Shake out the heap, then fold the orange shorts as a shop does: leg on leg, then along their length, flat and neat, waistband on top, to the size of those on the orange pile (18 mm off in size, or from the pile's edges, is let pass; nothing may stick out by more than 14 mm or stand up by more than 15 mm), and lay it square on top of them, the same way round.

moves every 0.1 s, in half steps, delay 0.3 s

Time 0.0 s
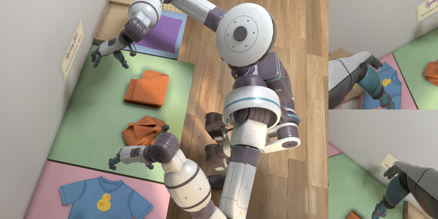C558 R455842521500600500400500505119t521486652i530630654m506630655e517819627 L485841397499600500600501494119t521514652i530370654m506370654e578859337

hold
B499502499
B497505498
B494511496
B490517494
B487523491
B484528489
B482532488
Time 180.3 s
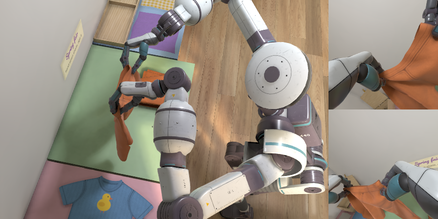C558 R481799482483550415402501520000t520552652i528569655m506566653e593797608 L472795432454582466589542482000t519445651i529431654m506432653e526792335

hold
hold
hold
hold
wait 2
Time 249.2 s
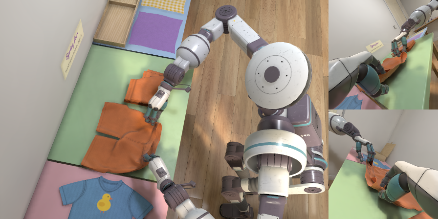C558 R507897479481588457441455433007t521544653i530572655m506572654e601852611 L506893418473586543546551427035t521469653i530414655m506414655e601860286

R503498501t500496500i500504500m500503500 L499474487495524498500t500501500
R503498503t500499500i500501500m500501500 L499476487494522496500
R505494506t500496500i500504500m500504500 L499476487494522496500t500501500m500499500
R506488508502498499500t500499500i500500499m500501500 L497474488494522496500
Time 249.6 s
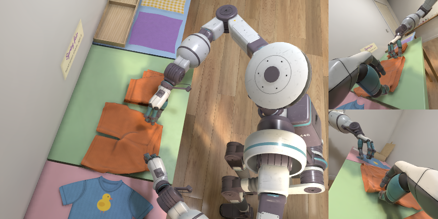C558 R507897480481588457441455433013t521541653i530575655m506575654e602851612 L506888415481588543535547419036t521470653i530413655m506413655e597852284

R506482508t500496500i500503500m500504500 L497474488495524498500t500501500i500499500
R506480508504496500500t500499500i500501500m500501500 L497474488493524499500
R507482510t500496500i500504500m500504500 L499476487492522497500t500501500i500499500m500499500
R507482510504498500500t500499500i500501500m500501500e505478506 L499476489494522496500
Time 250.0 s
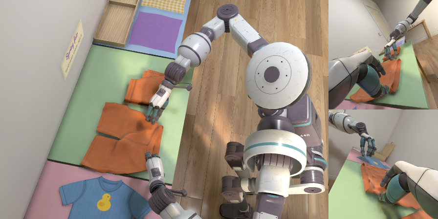C558 R508896481481589457441455433019t521538653i530577655m506577654e603850612 L506883413489590541523543412038t521471653i530413655m506413655e593856286

R505482511503498501500t500496500i500504500m500504500 L498484492497516497500
R505482511503496501500t500499500i500501500m500501500 L498492496
R502478510504498500500t501496500i500504500m500504500
R499474512506498499500t501499500i500501500m500501500
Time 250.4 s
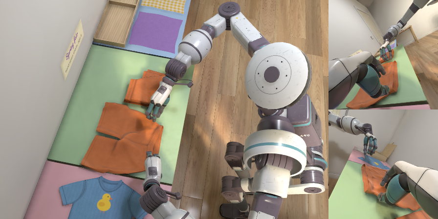C558 R509892483482590459443457430024t521535653i530580654m506581654e604847613 L506878410496592538509539408039t521472653i530412655m506412655e586859289

R494472511507500501500t500496500i500504500m500504500
R492470512507500501500t500499500i500501500m500501500
R492470512507500501500t500497500i500503500m500503500
R492470512507498501500t500499500i500501500m500501500
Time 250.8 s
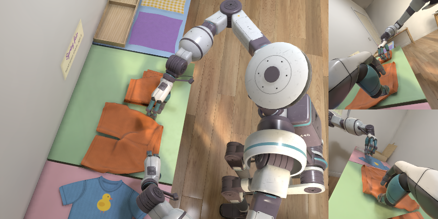C558 R510887486482591462444459428031t521532653i530583654m506584655e605843614 L506877410498593538506538408040t521472653i530412655m506411655e585860290

R492470512507498501500t500497500i500503500m500502500
R492470512507500501500t500499500i500501500
R492472512507500501500t500498500i500502500m500502500
R494472511507500501500
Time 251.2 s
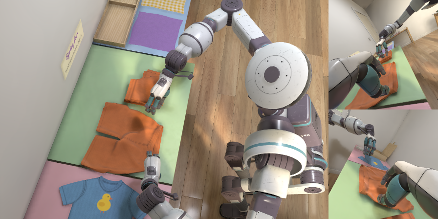C558 R508882488481592466445462426035t521530653i530586655m506586655e605840615 L506877410498593538506538408040t521472653i530412655m506411655e585860290

R495480509
R497490503503500501500
hold
hold
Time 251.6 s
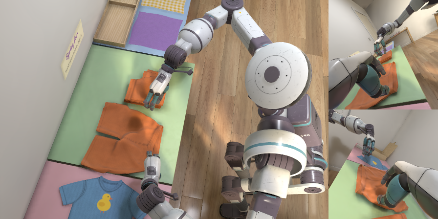C558 R507876491481594471445465424039t521529653i530588655m506588655e604837615 L506877410498593538506538408040t521472653i530412655m506411655e585860290

R496502486502496499500e482494495
R492502473504494498500t500501500
R486502460505494497500i500499500m500499500
R484504457506492495500
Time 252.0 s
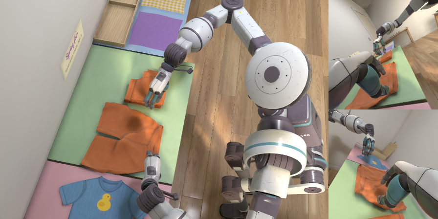C558 R507875492480594472445466424040t521528653i530588655m506588655e604837615 L506877410498593538506538408040t521472653i530412655m506411655e585860290

R483506453506490495500t500503500i500498500
R484510450507490497500t500501500m500498500
R483514448507490497500t500503500i500498500e436498466
R484516446507490497500t500500501i500499500
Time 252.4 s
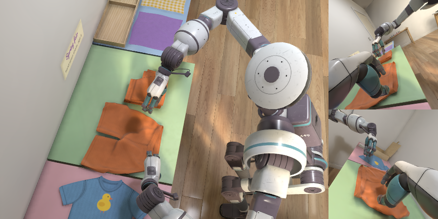C558 R505875485484595474448469420038t521529653i530588655m506588655e595837611 L506877410498593538506538408040t521472653i530412655m506411655e585860290

R482518447509490496500t500499500
R482522447509488496500t500500499
R481524449509488496500t500500499i500499500m500499500
R484526450509488496500t500501500m500498500
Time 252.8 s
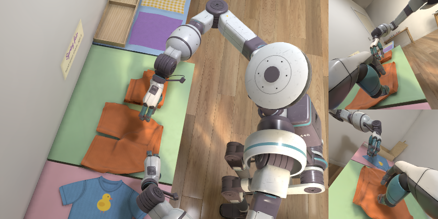C558 R501878475488597478453475415034t521531653i530586655m506586655e581837604 L506877410498593538506538408040t521472653i530412655m506411655e585860290

R487526453509490496500t500502500i500498500m500499500e447500456
R486524456507490497500t500500501i500499500m500499500e453500460
R488528459507490497500t500501500i500499500m500499500e455500459
R490532463509492496500t500505499i500497499m500497499
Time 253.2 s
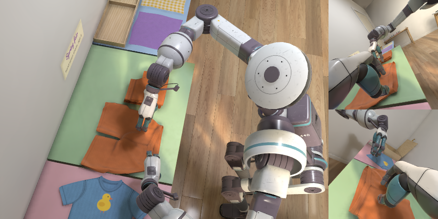C558 R498882466493598483459482411034t521531653i530585654m506585655e568838595 L506877410498593538506538408040t521472653i530412655m506411655e585860290

R489534467510494498500t500501500i500499500m500499500
R491534471508494498500
R494532477506494499500i500501501
R495526480504494500500
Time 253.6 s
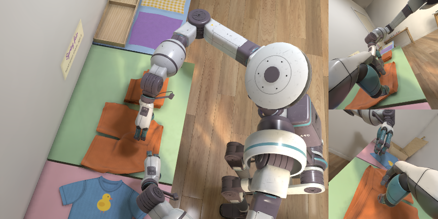C558 R496889456497599489466489407030t521533653i530583654m506583654e559839587 L506878410498593538506538408040t521472653i530412655m506411655e585860290

R498518490
R500512496502500499500
R500510500
R500510500
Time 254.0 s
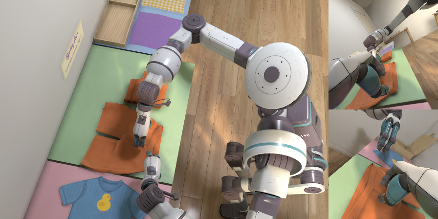C558 R494895451498600494470494405030t521533653i530583655m506583654e553841581 L506877410498593538506538408040t521472653i530412655m506411655e585860290

R500512500
R500512500
R500510500
R500508500
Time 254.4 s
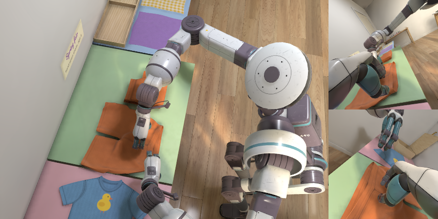C558 R494897451499600495470495405030t521533653i530583655m506583654e553842580 L506877410498593538506538408040t521472653i530412655m506411655e585860290

hold
hold
hold
R500502500
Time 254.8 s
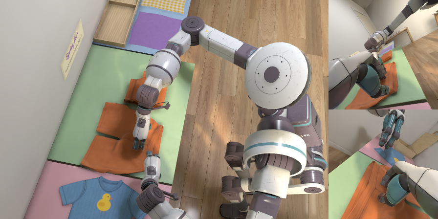C558 R494899451499600495470495405030t521533653i530583655m506583654e553843580 L506877410498593538506538408040t521472653i530412655m506411655e585860290

R501504502
R503506501
hold
R504502498
R507502497
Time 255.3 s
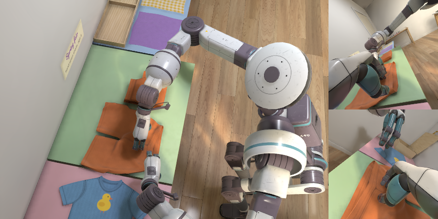C558 R494900451499600495470495405030t521533653i530583655m506583654e553843580 L506877410498593538506538408040t521472653i530412655m506411655e585860290

R510502498
R510500498e502494504
R508500498e502492504
R508500498
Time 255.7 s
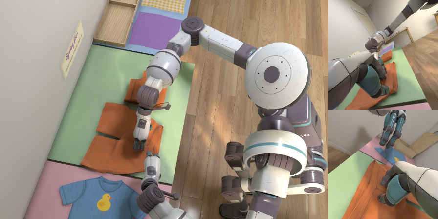C558 R495901451499600495470495405030t521533653i530583655m506583654e553844580 L506877410498593538506538408040t521472653i530412655m506411655e585860290

R508500498
R508500498
hold
hold
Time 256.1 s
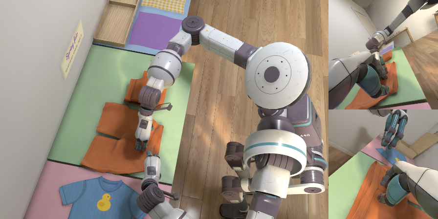C558 R497901450499600495470495405030t521533653i530583655m506583654e554843580 L506877410498593538506538408040t521472653i530412655m506411655e585860290

hold
R502500499
R504502500
R506502499
R508502498
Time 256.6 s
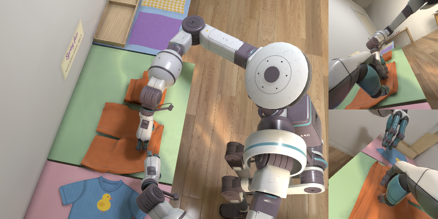C558 R498901450499600495470495405030t521533653i530583655m506583654e554843581 L506877410498593538506538408040t521472653i530412655m506411655e585860290

R510500498t501499500
R510500498
R510500498
R510502498
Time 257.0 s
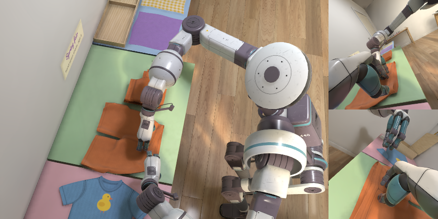C558 R499901450499600495470495405030t521533653i530583655m506583654e554843581 L506877410498593538506538408040t521472653i530412655m506411655e585860290

R510502498
R510500498
R508500498
R508500498
